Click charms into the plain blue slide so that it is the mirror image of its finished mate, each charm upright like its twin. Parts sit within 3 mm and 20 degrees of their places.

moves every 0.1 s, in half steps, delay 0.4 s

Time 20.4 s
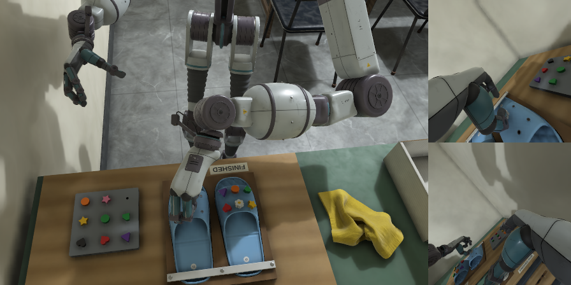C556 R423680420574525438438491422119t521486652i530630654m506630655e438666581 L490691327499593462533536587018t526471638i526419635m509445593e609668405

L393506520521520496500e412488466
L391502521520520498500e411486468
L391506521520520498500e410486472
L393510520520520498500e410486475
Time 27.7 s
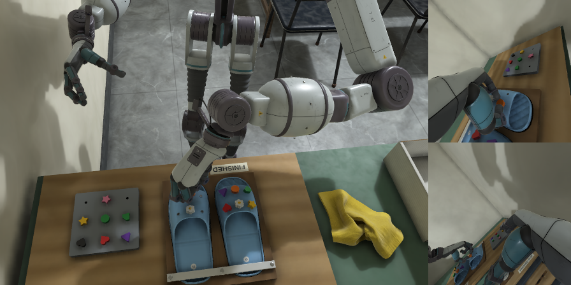C556 R423680421574525438438491422119t521486652i530630654m506630655e438666581 L493697342504598483565510575005t524461633i527426635m509445582e618660403

L496502502495500503500
L497506500
L498506499
L501508498
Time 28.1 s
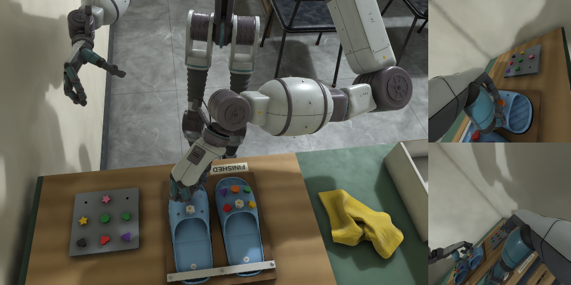C556 R423680421574525438438491422119t521486652i530630654m506630655e438666581 L492697342503598480565513575005t525461633i527426635m509445583e618661404

L501510498
L501512498
L500508497
hold
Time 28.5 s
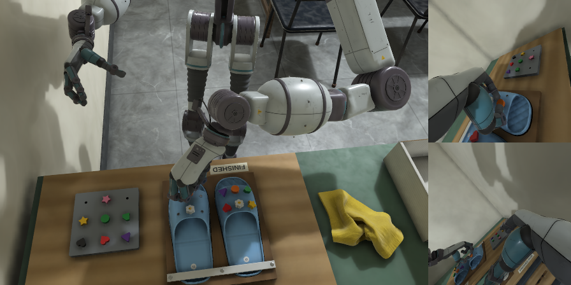C556 R423680421574525438438491422119t521486652i530630654m506630655e438666581 L491698342502597478565516575005t525461633i527426635m509445583e618662405

L500502500t500497499
hold
hold
Lt500499500i500502500
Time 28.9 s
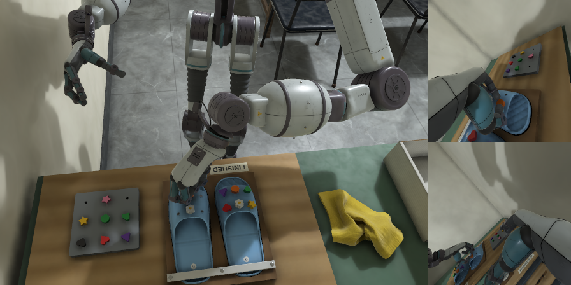C556 R423680421574525438438491422119t521486652i530630654m506630655e438666581 L492700342502597478565516575005t525461633i527426635m509445583e618662405

Lt501500500i500501500
Lt500501500i500499500
hold
Lt500502500i500498500
Lt500502500i500498500
Lt500503500i499496500
Lt500501500i499496500m500501503
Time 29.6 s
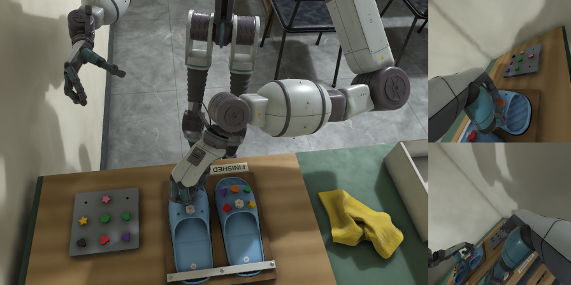C556 R423680421574525438438491422119t521486652i530630654m506630655e438666581 L492700342502597478565516575006t525462633i527426635m509445583e618662405

Lm500501506
Lt500499500m500500507
L497494500m500500506
L496482502497500500500
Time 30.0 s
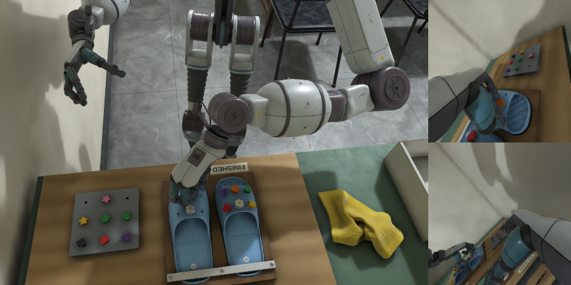C556 R423680421574525438438491422119t521486652i530630654m506630655e438666581 L492700342502597478565516575010t524464633i526422635m509445583e618662405

L492478497495500503500m500500502
L486486489490502510500
L484498485490502513500m500500501
L488508486493502509500
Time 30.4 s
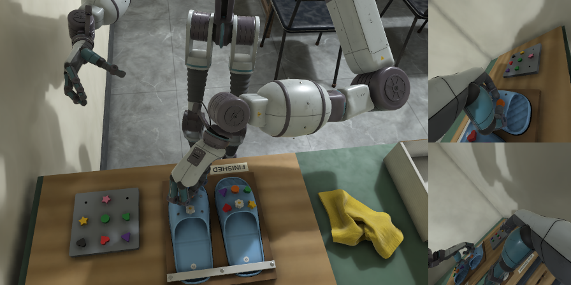C556 R423680421574525438438491422119t521486652i530630654m506630655e438666581 L491699342502597478565516575010t524464633i526420635m509446591e618662405

L493512489496502505500e502502504
L498516493e502500501
L501516496e502502504
L501524496e499508507
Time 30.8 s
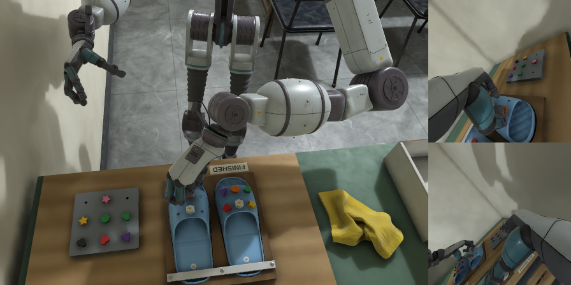C556 R423680421574525438438491422119t521486652i530630654m506630655e438666581 L489697340496596472564524573010t524464633i526420635m509446592e618663406

L501530493t500501502e499510507
L500536490e499510507
L501538488t501502504
hold
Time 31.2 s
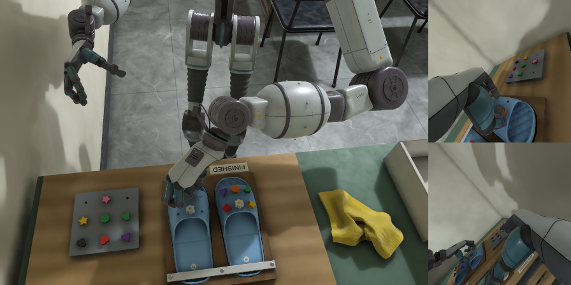C556 R423680421574525438438491422119t521486652i530630654m506630655e438666581 L488698339494596471565526572009t524463631i526420635m509446593e618664407

Lt502504506
Lt502504507
Lt502505508
L500526487t502507509i500499500
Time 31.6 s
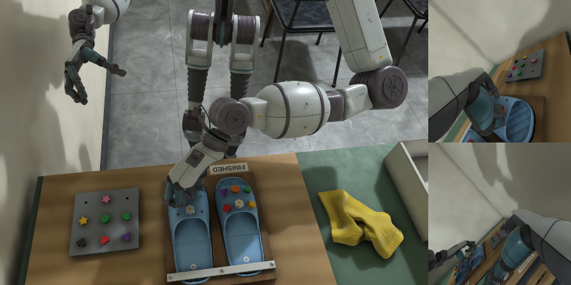C556 R423680422574525438438491422119t521486652i530630654m506630655e438666581 L488700339494596471565525572007t523461629i526420635m509446593e618664407

L499500494t503508510
L498472499t503509510
L496460502499498502500t502510508
L492456504499494502500t501506503
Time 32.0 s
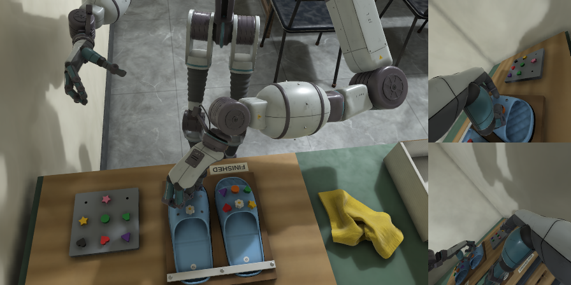C556 R423680422574525438438491422119t521486652i530630654m506630655e438666581 L488700339495596472565525572007t523461629i526420635m509446593e618664407

L484470500502482504500t499497496e467508490
L475486490505472504500t499495494
L466500481508466503500
L465502477508462503500t499498498
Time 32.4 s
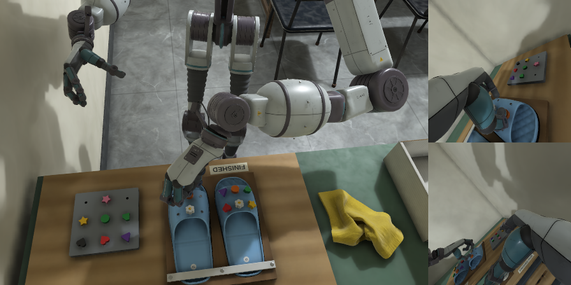C556 R422680420574525438438491422119t521486652i530630654m506630655e438666581 L488694339495596472564525573016t526469639i526419635m509446593e618663405

L465502477508462503500
L465502480508462503500
L465500480508462503500e413518488
L466502478508462503500e413512488
